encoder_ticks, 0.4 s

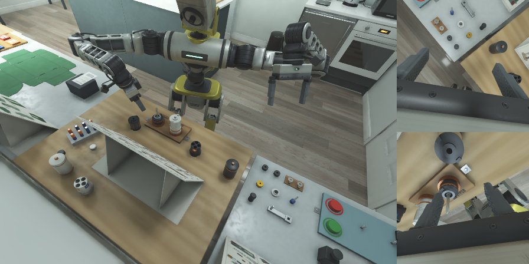R joints 89 68 -81 128 110 -91 -71, 298 -206 128, -19 21 -96, -73 -68 0, 70. L joints 133 85 -88 127 -85 110 -121, 337 373 303, 45 16 -88, 34 -94 0, 110. Torso joints 379. Base. Camera 901 140 704, -65 -7 -75, -19 98 7
3058,2817,1127,3506,3304,1012,1236,70,3561,3014,1050,3491,1080,3296,674,110,379,0,0,2048

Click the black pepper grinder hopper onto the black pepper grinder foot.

3000,2932,1117,3478,3187,977,913,70,3560,3014,1050,3491,1080,3296,674,110,379,0,0,2048
